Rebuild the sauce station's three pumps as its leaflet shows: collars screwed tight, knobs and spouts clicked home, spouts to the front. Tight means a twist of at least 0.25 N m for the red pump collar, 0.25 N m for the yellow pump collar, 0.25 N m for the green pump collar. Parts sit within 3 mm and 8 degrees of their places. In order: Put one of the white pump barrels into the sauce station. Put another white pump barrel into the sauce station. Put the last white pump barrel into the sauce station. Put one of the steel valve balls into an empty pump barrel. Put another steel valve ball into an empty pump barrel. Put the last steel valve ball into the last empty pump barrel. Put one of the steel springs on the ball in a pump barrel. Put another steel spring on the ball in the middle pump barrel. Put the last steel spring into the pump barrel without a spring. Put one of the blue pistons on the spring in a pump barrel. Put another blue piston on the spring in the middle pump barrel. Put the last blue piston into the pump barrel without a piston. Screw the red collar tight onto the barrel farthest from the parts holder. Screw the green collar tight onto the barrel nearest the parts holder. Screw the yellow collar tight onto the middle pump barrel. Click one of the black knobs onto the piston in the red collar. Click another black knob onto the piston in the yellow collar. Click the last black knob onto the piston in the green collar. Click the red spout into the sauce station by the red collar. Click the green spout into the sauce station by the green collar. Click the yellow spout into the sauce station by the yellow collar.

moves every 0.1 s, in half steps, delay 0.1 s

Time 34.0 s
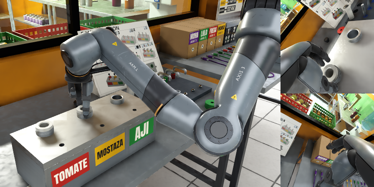C525 R588517586500600499453501588096t517487622i529606623m506607625r482607621e666531563 L460596433498600499528500404057t516490624i527417625m506417625r487460562e538577370

hold
hold
L500498500r500500501
L500494500
L500480500
L503464506
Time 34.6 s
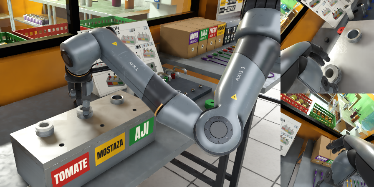C525 R588517586501600499453501588096t517487622i529606623m506607625r482607621e666531563 L460595433498600499528500404059t516491624i527416625m506416625r487460566e538577370

L513458532500508500500
L524462564501516499500
L532482588500520497500
L534502599499522499500
L537512602500524500500e475510545
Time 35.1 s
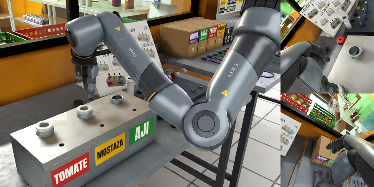C525 R588517586500600500453501588096t517487622i529606623m506607625r482607621e666531563 L464587444499600499518499402059t516491624i527416625m506416625r487460566e532575373

L537514602501522499500
L537514602501522499500
L537514602501522499500
L537514602503522500500
L536514600503522500500
